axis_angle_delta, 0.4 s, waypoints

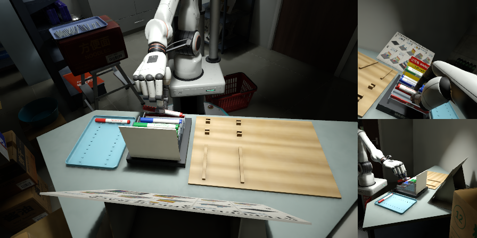R 540 -114 95, 46 4 -89, 87 -23 44, 1, tips 21 50 176, 22 83 178, 10 63 92, -14 60 81, -31 58 74. Base. Camera 1128 -48 593, -73 -2 -69, 4 100 -7

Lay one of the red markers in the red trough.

position: 0.1 0.1 -0.2; rotation: 0.80 -0.33 -0.51 0.3; gripper: 0.0; thumb: 0.1 0.6 -0.1; index: 0.1 -0.6 -0.2; middle: 0.0 0.0 0.0; ring: 0.0 0.0 0.0; little: 0.1 -0.1 0.1
base: 0.0 0.0 0.0
